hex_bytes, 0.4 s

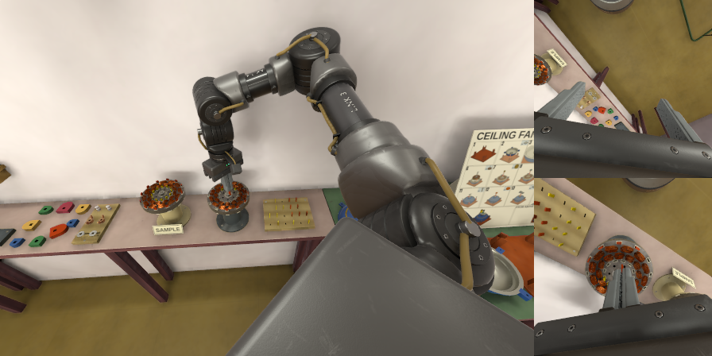R -125 470 462, 1 100 0, -67 1 -74, 2. L -554 196 110, 0 100 0, -69 0 -72, 110. Base. Head -46 43. Camera 693, 0 68 73, 100 0 0

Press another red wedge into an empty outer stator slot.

74AA0896E7F97F152AFFF800800800800800800000800800800800800
